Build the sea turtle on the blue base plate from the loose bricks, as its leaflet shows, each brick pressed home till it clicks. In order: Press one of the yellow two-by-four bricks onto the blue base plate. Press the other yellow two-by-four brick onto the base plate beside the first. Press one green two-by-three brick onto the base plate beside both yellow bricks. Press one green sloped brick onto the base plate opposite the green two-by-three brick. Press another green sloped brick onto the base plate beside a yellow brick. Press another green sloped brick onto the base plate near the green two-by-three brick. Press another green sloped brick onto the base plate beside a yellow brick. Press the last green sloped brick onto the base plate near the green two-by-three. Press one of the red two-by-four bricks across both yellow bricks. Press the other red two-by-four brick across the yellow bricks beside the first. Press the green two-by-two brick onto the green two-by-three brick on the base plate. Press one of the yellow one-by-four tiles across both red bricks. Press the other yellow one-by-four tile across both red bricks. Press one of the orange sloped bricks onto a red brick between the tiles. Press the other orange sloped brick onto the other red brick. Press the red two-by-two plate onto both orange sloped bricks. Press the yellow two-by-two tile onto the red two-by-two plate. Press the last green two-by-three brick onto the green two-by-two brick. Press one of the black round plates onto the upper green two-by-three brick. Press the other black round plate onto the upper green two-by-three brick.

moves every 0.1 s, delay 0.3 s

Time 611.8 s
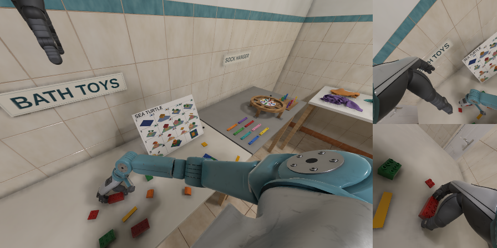C537 R417652311500600500405500470066t515506625i524587625m506587625e509595308 L437508316500600500563500423096t515512623i521394624m504394625e420503248

Rt500506500i500497500m500497500
Rt501522498i499491499m500490498
Rt502536494i499485498m500484496
Rt503537493i498483498m500483496
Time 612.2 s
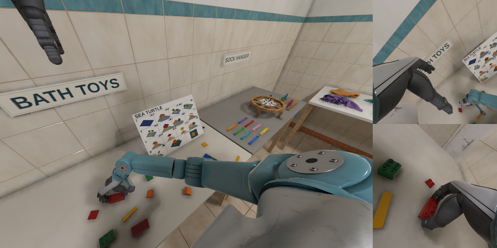C537 R417652311500600500405500470062t515506625i524583626m506583625e509595308 L437508316500600500563500423096t515512623i521394624m504394625e420503248

Rt503538491i498480497m500480495
hold
hold
hold
R501488500
